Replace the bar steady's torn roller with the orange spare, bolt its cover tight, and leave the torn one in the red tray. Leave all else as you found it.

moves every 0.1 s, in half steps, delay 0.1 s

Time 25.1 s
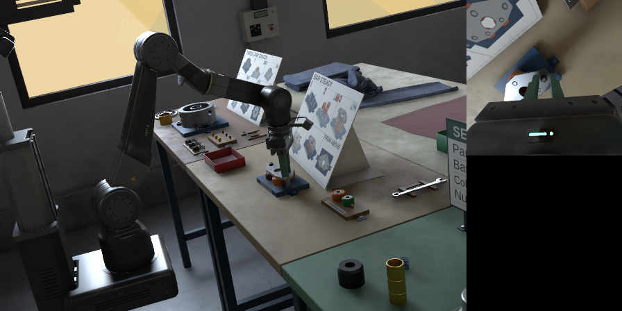C519 R513660650500600500461500408022e438550634

R497498499499608498500
R500498500502608499500
R500498500502608499500
R497500499500608500500
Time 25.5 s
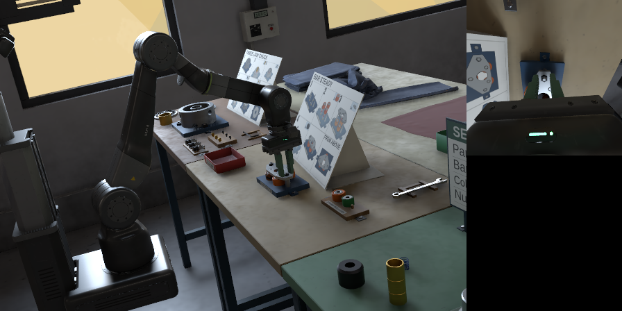C519 R513659650500600500403500474022e437550634

R497500499500608500500
R497498499500608500500
R499498498500602500500
R497498499500564500500
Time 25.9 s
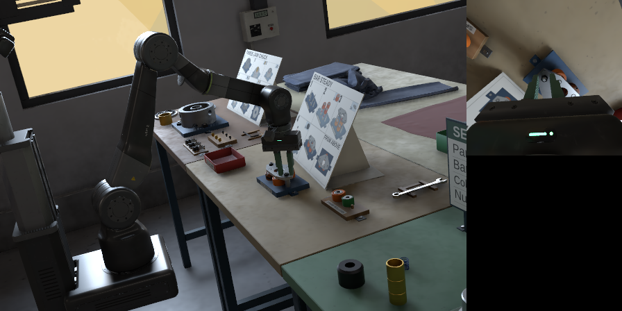C519 R513659650499600500414500550022e438550634

hold
hold
R499498498499500498478
hold
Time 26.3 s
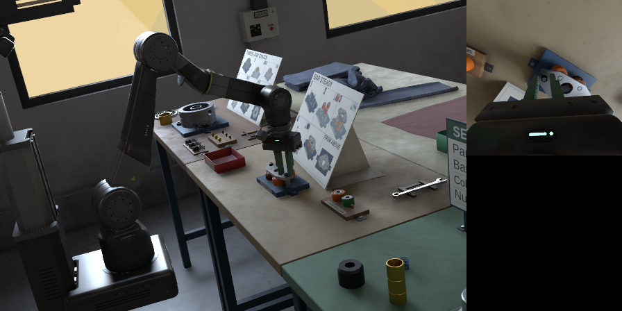C519 R513659650500600500419500559022e437550634

hold
hold
hold
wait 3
R500498500500456500500
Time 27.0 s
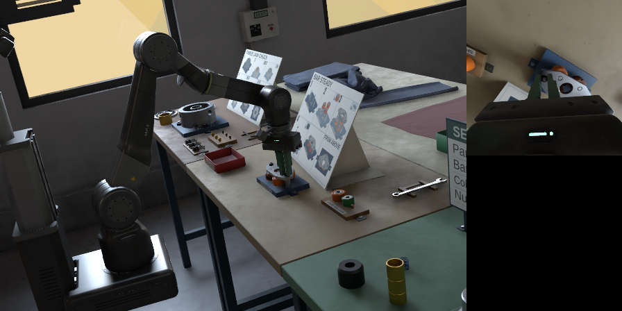C519 R513659650500600500419500559012e437550634

R500498500500410500500
R499498498500392500500
R497498499500392500500
R497498499500392500500
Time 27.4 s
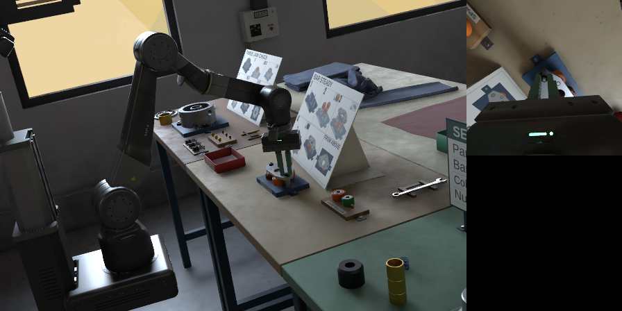C519 R513659650500600499400500500012e437550634

R497498499500392500500
R497498499500392500500
R497498499501392502500
R497498499501392502500
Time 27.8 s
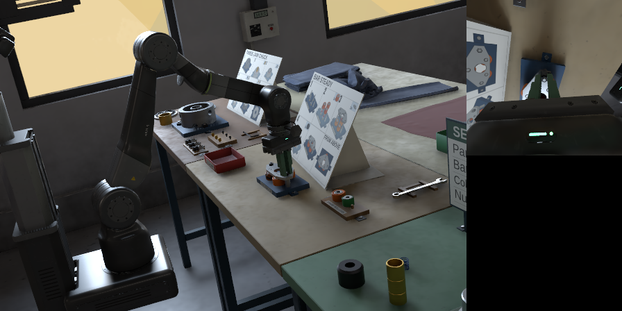C519 R513659650501600500423500436012e437550634

R497498499500392500500
R497498499500392500500
R496498497500392500500
R496498497500392500500
